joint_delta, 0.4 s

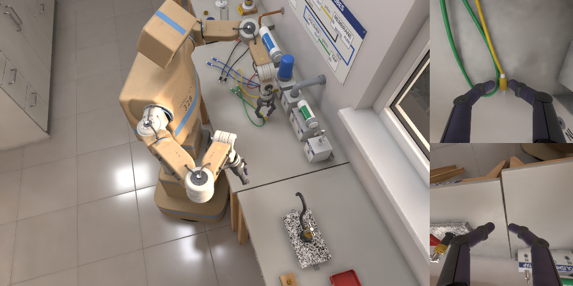R joints 98 47 -102 131 -79 -23 68, 386 -275 128, 38 1 -92, -24 97 -9, 23, tips 0 -20 146, 0 20 147. L joints 95 10 -120 80 -57 7 8, 437 144 32, 4 -6 -100, 89 45 1, 23, tips 0 20 146, 0 -19 146. Torso joints 503. Base. Camera 415 -836 1328, -14 51 -85, 98 17 -6

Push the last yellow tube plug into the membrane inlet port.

R500500500500500500500501i500500500 L486493489454512513470501t500499499i500500500 B500500500
